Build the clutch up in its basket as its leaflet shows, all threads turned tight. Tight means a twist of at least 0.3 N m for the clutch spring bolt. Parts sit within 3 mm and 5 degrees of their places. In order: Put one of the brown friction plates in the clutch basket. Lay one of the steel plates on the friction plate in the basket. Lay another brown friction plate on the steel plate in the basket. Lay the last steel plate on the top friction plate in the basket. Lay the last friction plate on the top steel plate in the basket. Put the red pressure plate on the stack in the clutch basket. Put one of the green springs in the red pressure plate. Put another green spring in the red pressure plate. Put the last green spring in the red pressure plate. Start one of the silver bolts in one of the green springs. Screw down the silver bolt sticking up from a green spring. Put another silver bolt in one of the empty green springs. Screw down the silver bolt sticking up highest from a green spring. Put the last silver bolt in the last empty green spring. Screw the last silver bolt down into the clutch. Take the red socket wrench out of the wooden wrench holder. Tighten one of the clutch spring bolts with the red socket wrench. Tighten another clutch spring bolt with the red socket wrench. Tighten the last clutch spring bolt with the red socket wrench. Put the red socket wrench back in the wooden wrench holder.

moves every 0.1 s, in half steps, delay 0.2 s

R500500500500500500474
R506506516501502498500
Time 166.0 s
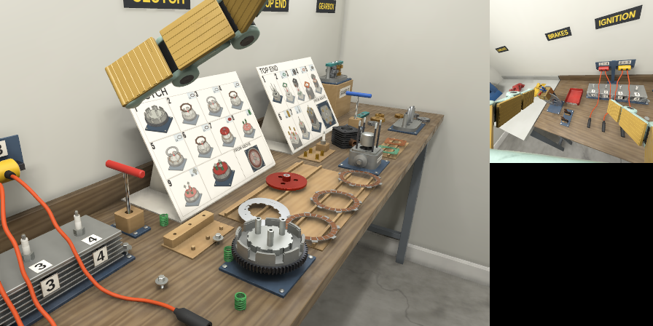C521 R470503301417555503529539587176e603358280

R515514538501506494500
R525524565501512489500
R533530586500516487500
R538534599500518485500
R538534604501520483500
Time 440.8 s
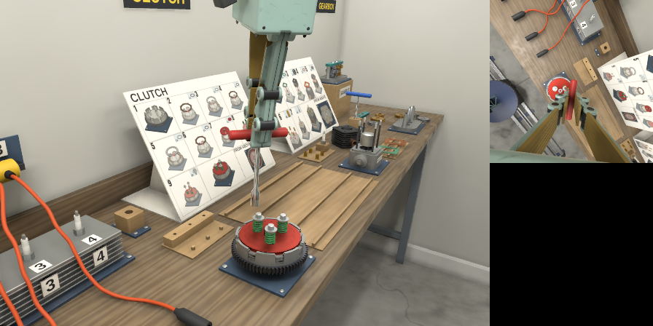C521 R506543404495599514467485593014e576382332

R432500528501432503500
R434498529503432504500
R434500529500434504500
R432500528500432504500
R429500529500430504500
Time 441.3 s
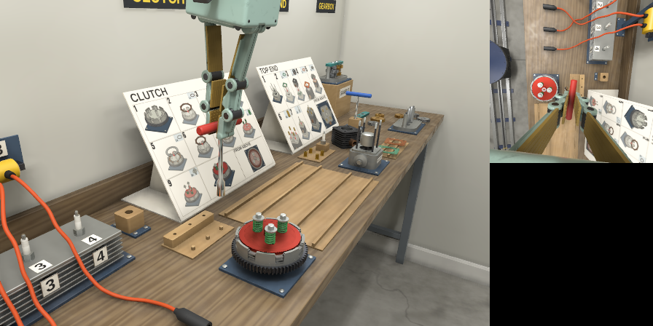C521 R489543411489599509420486558014e568390339

R429500529503430504500
R429500529503430504500
R429500529501430503500
R429500529500430504500
R429500529500428504500
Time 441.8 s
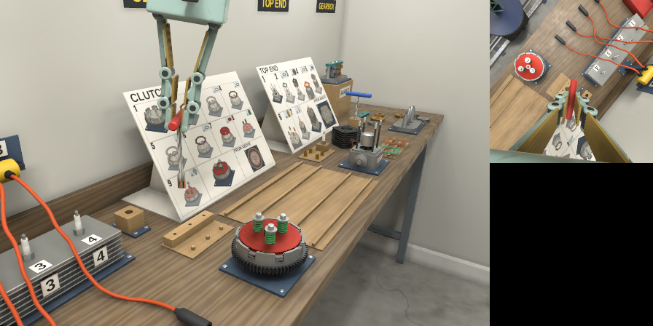C521 R472542418486599500401486504014e558403349

R429502529502428505500
R430504527503432504500
R433508526501436503500
R446532521501450503500
R465560514501468503500
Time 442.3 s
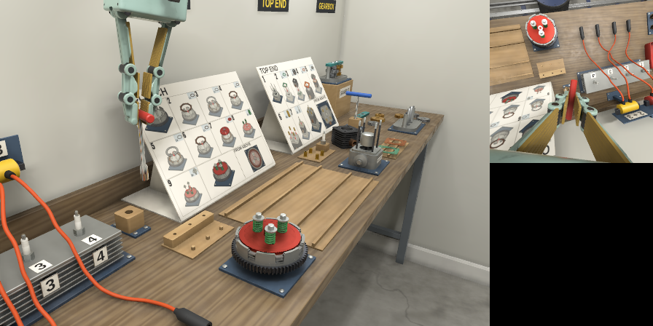C521 R451542427489599490425485436014e544425359

R483568508502484505500
R494556504
R499540502
R499526502
R502514501
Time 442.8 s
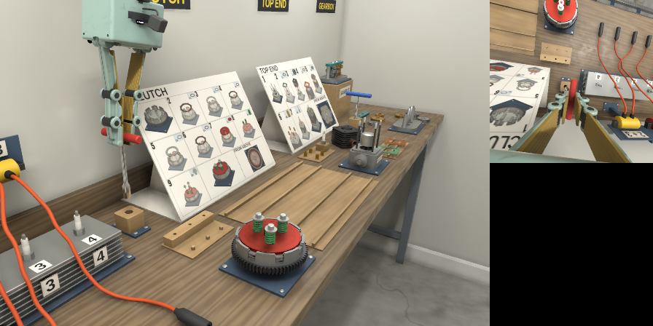C521 R442556430491599487446484417014e535443365

R503506499
hold
hold
hold
R500502500
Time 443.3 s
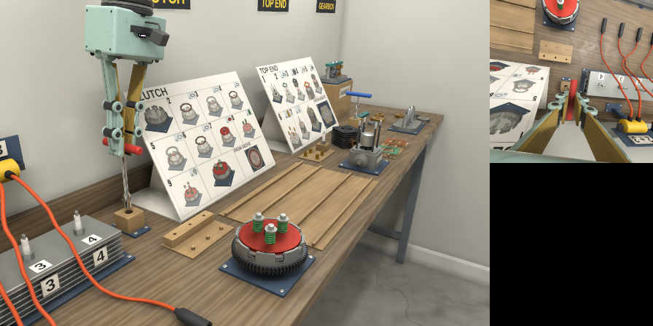C521 R442560430491599488445485418014e535443365

R503504499
R504508500
R504508500
R502510501
R500508500
R500510500501500498500
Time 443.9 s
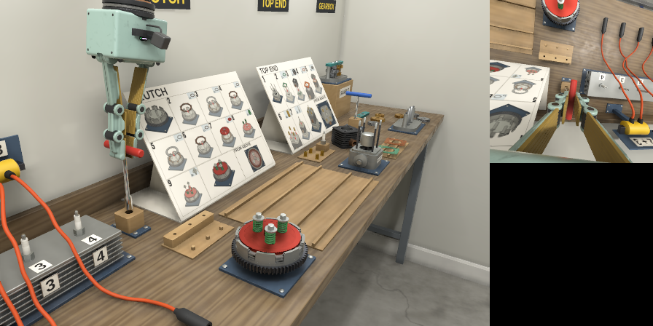C521 R443561430491599488445485418014e535443365

R501510498
R500512500
R502512501
R500512500
R500510500
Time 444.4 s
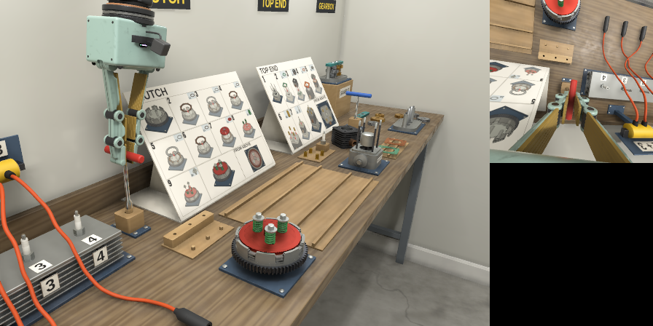C521 R443564430491599488445485418014e535444365

R500510500
R500512500
R500510500
R500510500
R500510500
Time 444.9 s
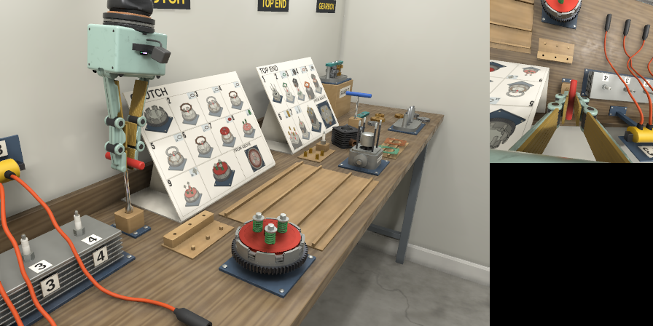C521 R443567430491599488445485418014e534446366

R500510500
R500510500
R502510501
R500508500
hold
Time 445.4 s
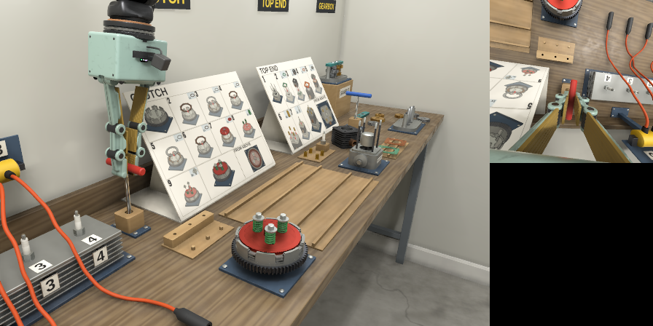C521 R443570430491599488445485418014e534447366

R500502500
hold
hold
R500502500500500500520
hold
hold
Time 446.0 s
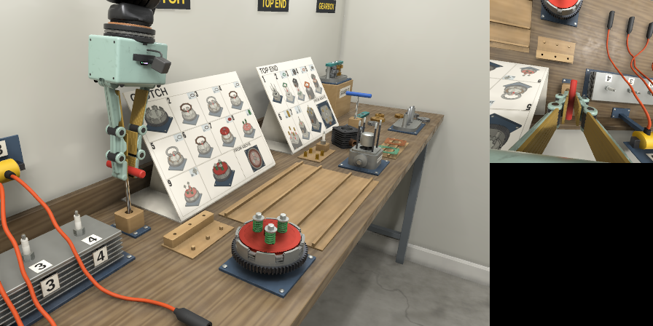C521 R443571430491599488445485418014e533448367

hold
hold
hold
R500492500500500500510
R500472500
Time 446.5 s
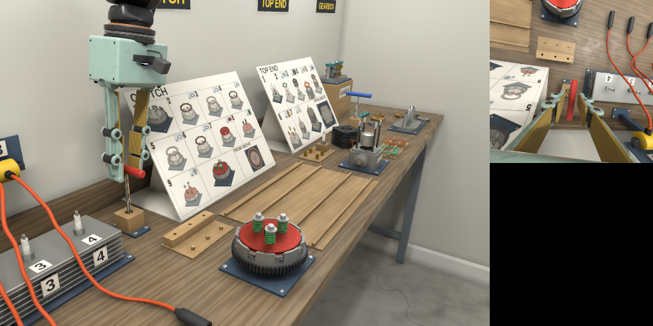C521 R443572430491599488445485418034e533448367

R504450495500500500527
R514430489
R525426479
R535434472
R539448469
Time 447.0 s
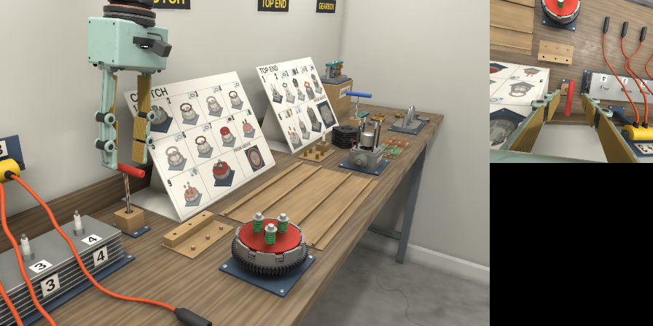C521 R444562429491599488445485418067e536441365

R538458471
R532464475
R525470481
R518478484
R513486491
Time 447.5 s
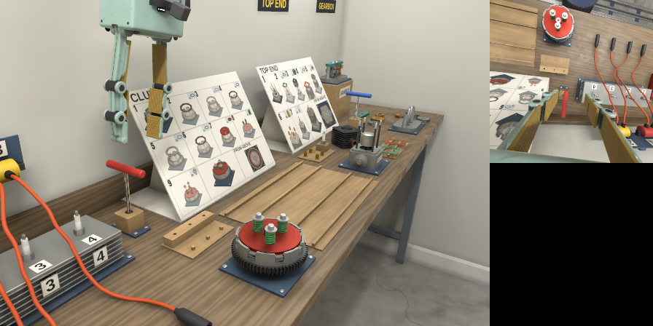C521 R453548421490599489445485418070e544423357

R507490494
R504498497
hold
hold
hold
